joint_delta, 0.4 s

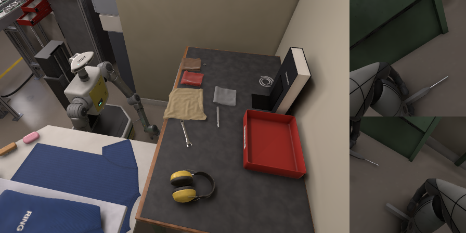R joints 6 17 -52 66 -28 -42 88, 486 -164 7, 1 5 -100, 98 -22 0, 12, tips 16 31 122, 18 71 123, 7 47 80, -11 44 71. L joints 32 6 -79 36 -11 -33 102, 600 47 5, 0 -5 -100, -100 -7 0, 12, tips 16 -30 122, 18 -71 124, 7 -47 80, -11 -44 71. Torso joints 256. Base. Camera 924 -1001 1820, -12 61 -78, 98 18 -1

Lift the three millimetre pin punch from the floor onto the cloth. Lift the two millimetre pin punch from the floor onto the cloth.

R501498500494497503503501t500500500i500500500m500500500r500500500 L500497499493498504503501t500500500i500501500m500500500r500500500 B500500500
